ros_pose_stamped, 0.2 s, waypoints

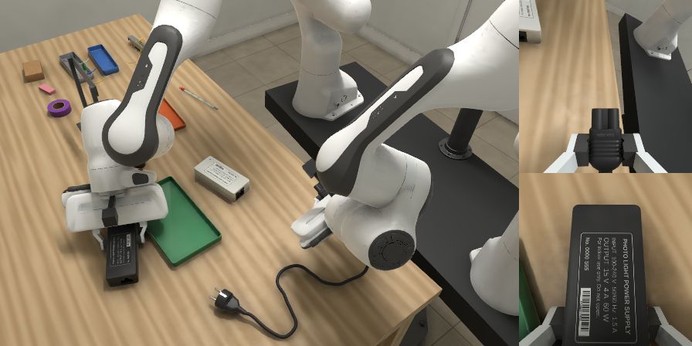R 739 -81 20, 19 61 -77, 95 -30 0, 58. L 346 80 107, -25 -82 -52, -90 -1 45, 25. Camera 767 544 795, -34 -61 -72, -87 49 1
right_pose: {position: {x: 0.7393, y: -0.0812, z: 0.0201}, orientation: {x: -0.757, y: -0.557, z: -0.275, w: 0.204}}
right_gripper: {position: 0.0579}
left_pose: {position: {x: 0.3457, y: 0.0801, z: 0.1066}, orientation: {x: 0.688, y: -0.534, z: 0.175, w: 0.460}}
left_gripper: {position: 0.0253}

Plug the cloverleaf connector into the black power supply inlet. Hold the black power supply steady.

right_pose: {position: {x: 0.7396, y: -0.0808, z: 0.0208}, orientation: {x: -0.757, y: -0.556, z: -0.274, w: 0.205}}
right_gripper: {position: 0.0179}
left_pose: {position: {x: 0.3459, y: 0.0804, z: 0.1064}, orientation: {x: 0.688, y: -0.533, z: 0.176, w: 0.460}}
left_gripper: {position: 0.0000}
